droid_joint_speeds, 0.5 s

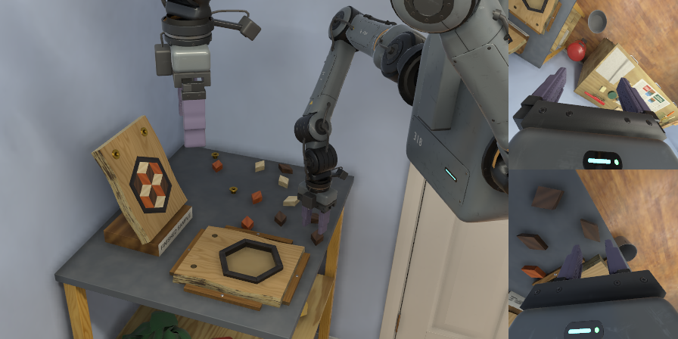R joints 29 90 -88 126 -37 -31 74, 170 -405 913, 0 -1 -100, -61 79 0, 44. L joints 146 -5 -139 65 -78 72 141, 530 72 1472, 0 0 -100, 0 100 0, 94. Torso joints 745. Base. Camera 586 843 1839, -17 -85 -50, -98 18 2

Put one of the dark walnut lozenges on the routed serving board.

[-0.06, 0.07, -0.05, -0.03, 0.16, 0.06, -0.15, 0.54, 0.00, 0.00, 0.00, 0.00, 0.00, 0.00, 0.00, 0.00, 0.000, 0.000, 0.000, 0.000]
